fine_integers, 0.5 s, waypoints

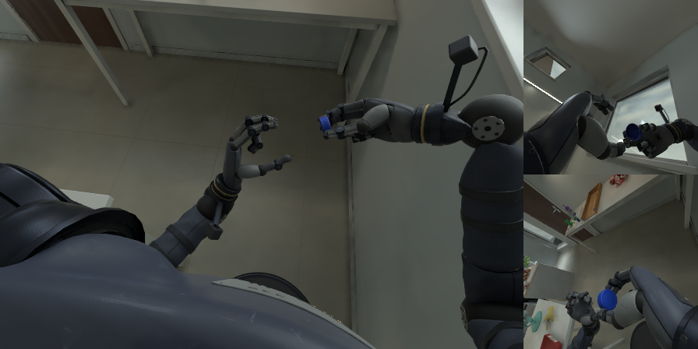R 428 21 1117, -47 82 -33, 83 29 -47, 33, tips 15 22 124, 24 71 125, 6 70 125, -10 43 56, -22 42 51. L 382 102 1087, 55 -78 30, -28 -52 -81, 62, tips 16 -8 124, 24 -85 126, 7 -86 125, -10 -40 66, -22 -39 60. Base. Head 22 62. Camera 110 24 1489, 44 18 -88, 38 -93 0
42816,2128,111722,-13567,-13625,-3512,3342,1486,2225,12443,2371,7093,12549,645,7041,12549,-1034,4291,5596,-2231,4191,5101,38222,10235,108734,-10172,15194,-24949,6249,1554,-785,12413,2419,-8517,12561,670,-8552,12548,-976,-3991,6577,-2165,-3949,5954,0,0,0,3846,10822

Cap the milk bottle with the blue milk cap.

42760,2135,116486,-13564,-13628,-3513,1861,1780,5132,11536,2176,5488,12141,574,5534,11988,-1069,4239,5567,-2144,4097,5091,38246,10234,113463,-10179,15194,-24948,6255,1563,-760,12416,2416,-8537,12561,675,-8556,12549,-979,-3989,6564,-2123,-3947,5889,-6,1,-10,3837,10813
